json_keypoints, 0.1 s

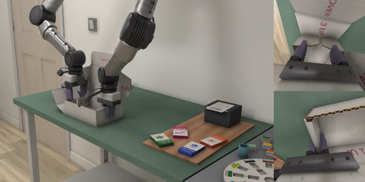R -106 -70 840, 0 0 -100, -3 100 0, 9. L -113 152 880, 0 0 -100, 100 2 0, 69. Base. Camera -997 -1097 1339, 69 67 -28, 70 -72 1
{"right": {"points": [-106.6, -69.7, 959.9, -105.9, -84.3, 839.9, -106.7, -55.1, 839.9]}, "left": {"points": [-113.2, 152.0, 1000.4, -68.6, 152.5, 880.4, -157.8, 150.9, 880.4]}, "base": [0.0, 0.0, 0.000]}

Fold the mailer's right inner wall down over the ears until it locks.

{"right": {"points": [-105.5, -69.9, 943.9, -105.2, -82.6, 823.8, -105.8, -55.5, 824.0]}, "left": {"points": [-110.1, 152.8, 993.4, -64.8, 153.6, 873.6, -154.6, 151.9, 873.3]}, "base": [0.0, -0.2, 0.000]}
